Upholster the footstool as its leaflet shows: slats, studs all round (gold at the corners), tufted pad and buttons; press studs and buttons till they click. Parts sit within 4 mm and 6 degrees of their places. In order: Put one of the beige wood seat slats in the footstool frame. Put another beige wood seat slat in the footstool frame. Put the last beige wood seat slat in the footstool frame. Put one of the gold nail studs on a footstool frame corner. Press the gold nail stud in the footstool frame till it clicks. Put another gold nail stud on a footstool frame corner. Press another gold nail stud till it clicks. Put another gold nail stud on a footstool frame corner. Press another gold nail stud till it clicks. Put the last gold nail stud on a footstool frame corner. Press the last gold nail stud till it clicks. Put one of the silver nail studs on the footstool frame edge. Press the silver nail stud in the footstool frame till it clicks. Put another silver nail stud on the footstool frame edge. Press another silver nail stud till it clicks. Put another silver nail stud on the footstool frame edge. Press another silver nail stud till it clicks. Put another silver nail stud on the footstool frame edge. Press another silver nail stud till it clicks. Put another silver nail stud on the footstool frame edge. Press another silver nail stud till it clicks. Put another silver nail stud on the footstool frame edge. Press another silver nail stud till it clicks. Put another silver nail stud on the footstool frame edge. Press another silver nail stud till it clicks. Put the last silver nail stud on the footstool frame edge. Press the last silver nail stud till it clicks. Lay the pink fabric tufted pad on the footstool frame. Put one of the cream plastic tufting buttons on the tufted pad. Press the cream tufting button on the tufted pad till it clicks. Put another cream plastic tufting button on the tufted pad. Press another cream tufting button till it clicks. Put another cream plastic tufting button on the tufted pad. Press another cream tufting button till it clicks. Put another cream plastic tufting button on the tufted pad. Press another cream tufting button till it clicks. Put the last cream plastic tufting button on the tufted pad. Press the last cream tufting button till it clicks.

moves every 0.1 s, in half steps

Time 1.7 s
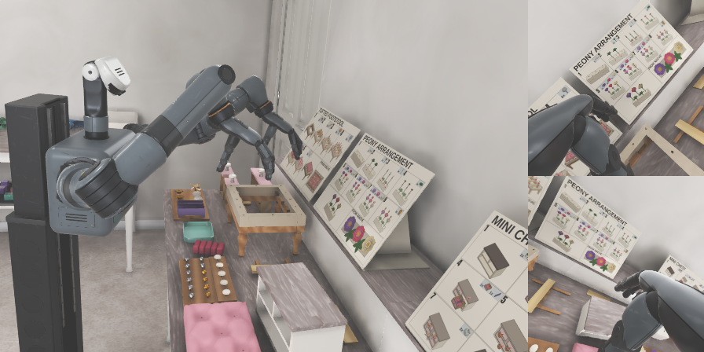C518 R496586532501600500600499496096t517487622i529606624m506607625r482607621e434579462 L522600623501600500400501504096t517513622i529394623m506393625r482393621e451602686

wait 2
Rr501490501
Rr504458495
Rr505437468
Rr504448448
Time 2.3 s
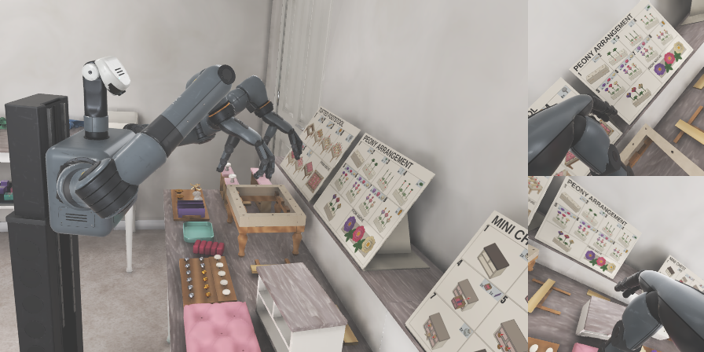C518 R496586532501600500600499496096t517487622i529606624m506607625r485578620e434579462 L522600623501600500400501504096t517513622i529394623m506393625r482393621e451602686

Rr501476454
hold
Rr500500492
hold
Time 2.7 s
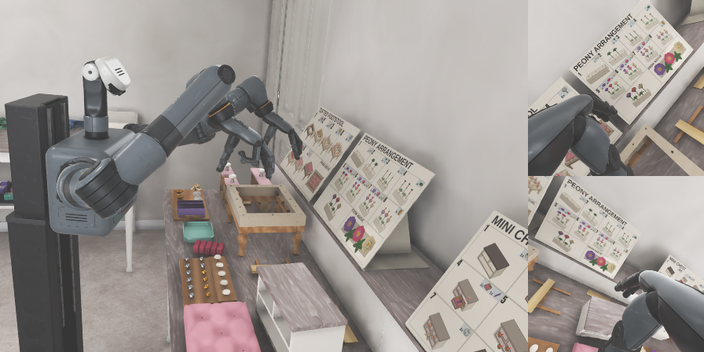C518 R496586532501600500600499496096t517487622i529606624m506607625r487540568e434579462 L522600623501600500400501504096t517513622i529394623m506393625r482393621e451602686

hold
Lr501511502
Lr504542495
Lr505563468
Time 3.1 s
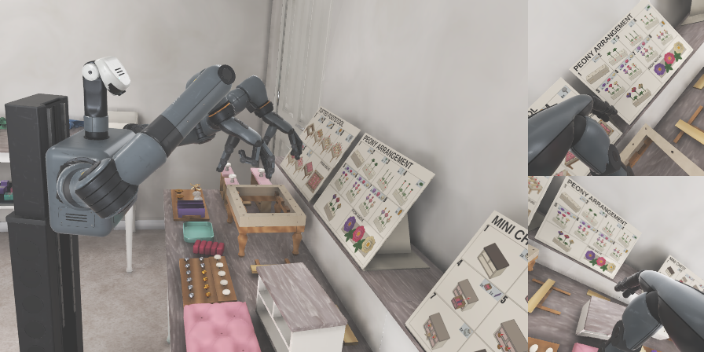C518 R496586532501600500600499496096t517487622i529606624m506607625r487540567e434579462 L522600623501600500400501504096t517513622i529394623m506393625r485422621e451602686

Lr504552450
Lr501524456
Lr500505478
Lr500501493
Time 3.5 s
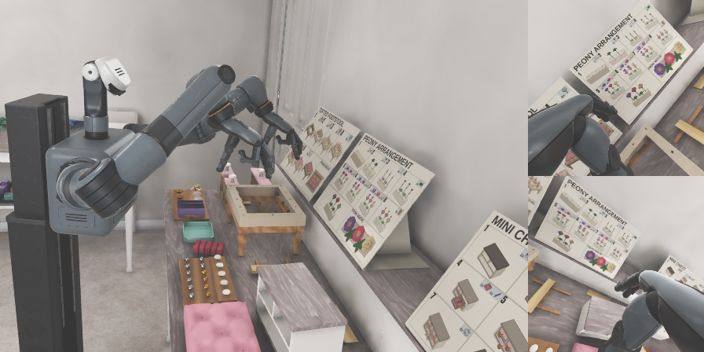C518 R496586532501600500600499496096t517487622i529606624m506607625r487540567e434579462 L522600623501600500400501504096t517513622i529394623m506393625r487461571e451602686

Lr500499495
Lr500499496
R498502505503500501500
R496506514509500504500
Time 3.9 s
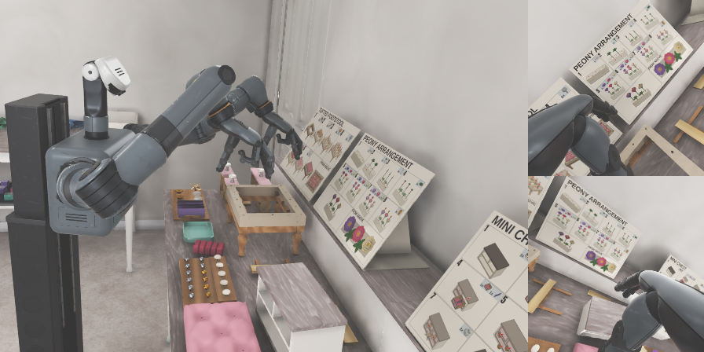C518 R496586532501600501600499496096t517487622i529606624m506607625r487540567e434579462 L522600623501600500400501504096t517513622i529394623m506393625r487460567e451602686

R491510521514500506500
R488514529520500508500e494502497
R486516537526502511500e493502495
R480516544533504516500e492504493
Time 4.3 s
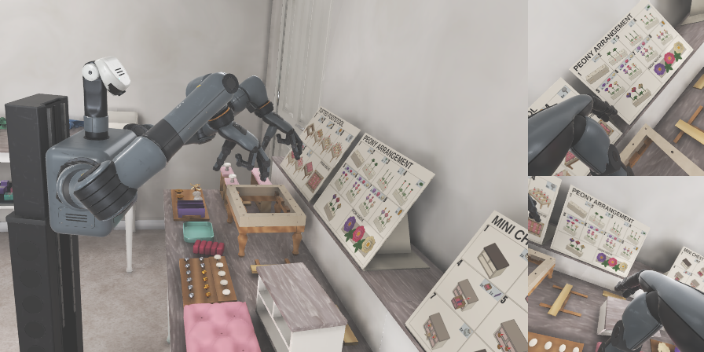C518 R493590540493598519600508496096t517487622i529606623m506607625r487540567e433580462 L522600623501600500400501504096t517513622i529394623m506393625r487460567e451602686

R475516552538506521500e494508494
R471514556544508527500e494510494
R467508561551512532500e494514492
R466500563556516538500e491512491
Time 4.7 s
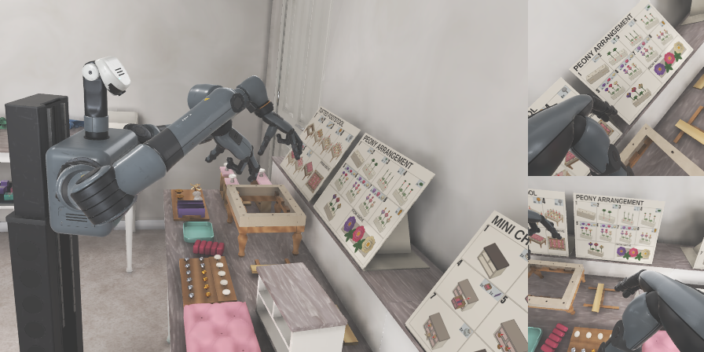C518 R486591554476583551595530495096t517487622i529606623m506607625r487540567e432582460 L522600623501600500400501504096t517513622i529394623m506393625r487460567e451602686

R466492563557520544500e492510493
R471482561562526553500e488512490
R477472555565532563500e488514490
R487460548567536571500e485514490
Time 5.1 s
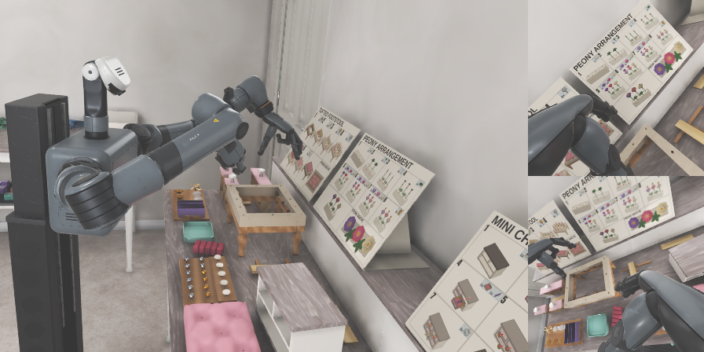C518 R480585568465538586573568500096t517487622i529606623m506607625r487540567e430585459 L522600623501600500400501504096t517513622i529394623m506393625r487460567e451602686

R503452539568542582500e485514490
R520450525568546591500e484512491
R543452509567550600500e485516490
R566464492566552608500e486516491
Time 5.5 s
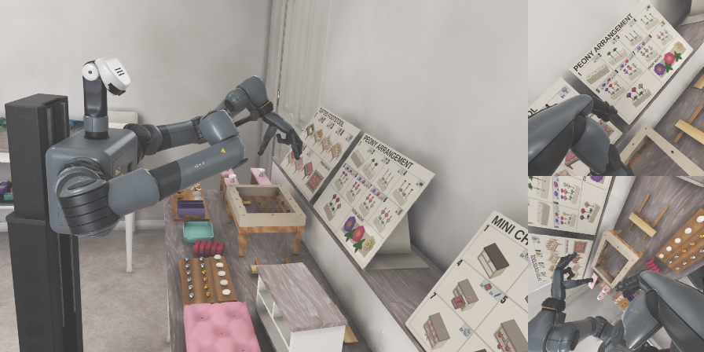C518 R487572572495474597517595526096t517487622i529606623m506607625r487540567e427587457 L522600623501600500400501504096t517513622i529394623m506393625r487460567e451602686

R585478477567554614500e484514491
R600486472568552616500e494516494
R614480480570550608500e521522505
R621476497568546595500e548524518
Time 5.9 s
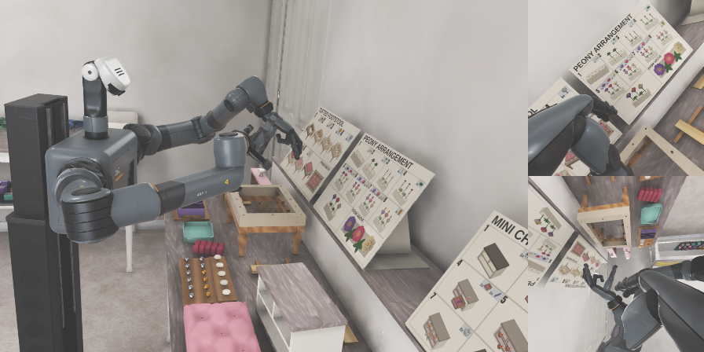C518 R511567567559454566467561572096t517487622i529606623m506607625r487540567e428591456 L522600623501600500400501504096t517513622i529394623m506393625r487460567e451602686

R619494512564542591500e562526528
R612526520555540595500
R595564529544538601500
R570592538535534601500e564530543
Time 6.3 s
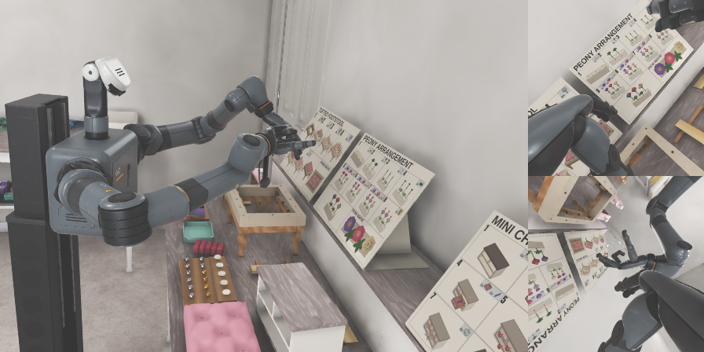C518 R533574570592486535466509593096t517487622i529606623m506607625r487540567e442595464 L522600623501600500400501504096t517513622i529394623m506393625r487460567e451602686

R546604544524530596500e561534547
R535588540513526584500e560536554
R528554524506522567500e554540555
R519532506504520559500e542540550
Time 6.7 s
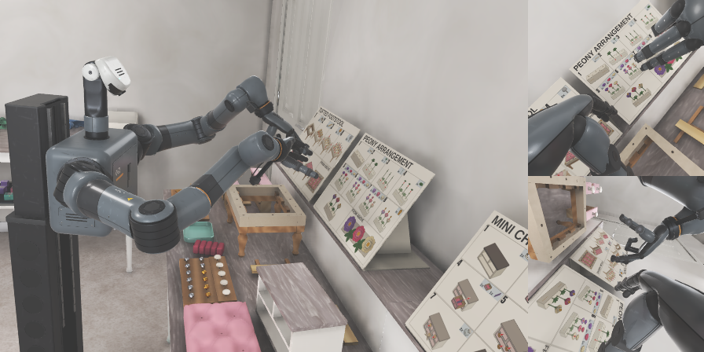C518 R542593577590540518488482598096t517487622i529606623m506607625r487540567e454603475 L522600623501600500400501504096t517513622i529394623m506393625r487460567e451602686

R505526493504514559500e532538544
R488528490502508560500e526536541
R474530493502502560500e523532540
R461532491499494557500e517524532
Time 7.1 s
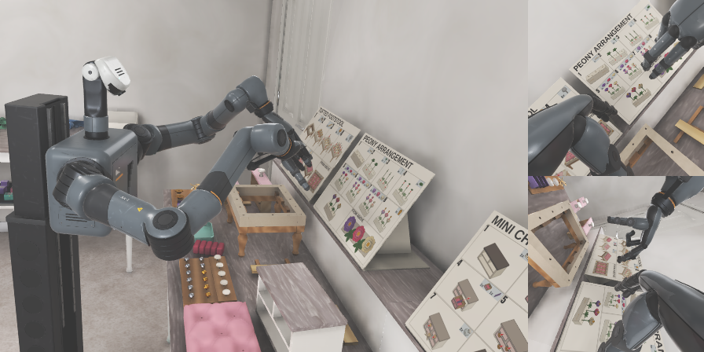C518 R538602575560578515504478598096t517487622i529606623m506607625r487540567e460611483 L522600623501600500400501504096t517513622i529394623m506393625r487460567e451602686

R450538479491488557500e508508516
R446538465486484550500e503488501
R445532457481484542500e497480490
R446524454483484536500e494474485
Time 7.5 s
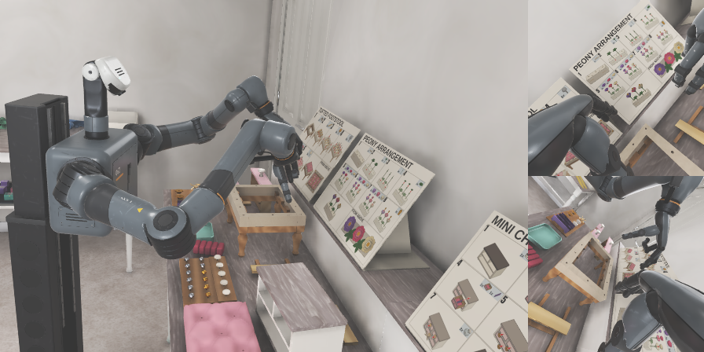C518 R527610569532594512499488599096t517487622i529606623m506607625r487540567e460611484 L522600623501600500400501504096t517513622i529394623m506393625r487460567e451602686

R450516456486484533500e490476481
R454510461487484527500e492476484
R459504465490486523500e493478488
R464500470492488520500e495482491
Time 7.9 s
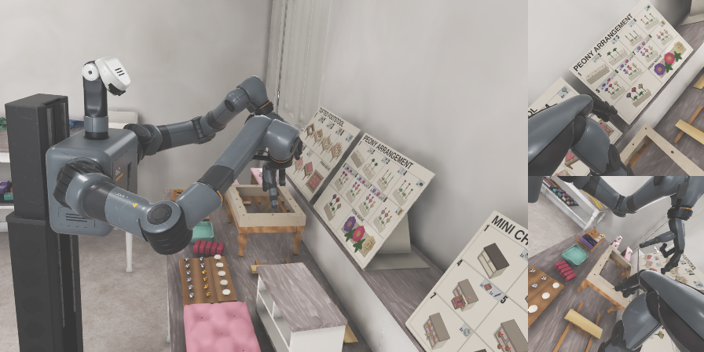C518 R516613560511599505489496599096t517487622i529606623m506607625r487540567e458606481 L522600623501600500400501504096t517513622i529394623m506393625r487460567e451602686

R470498473493490517500e496482493
R478498480496490514500e495484491
R485498485498494508500e496492493
R489498492498496505500
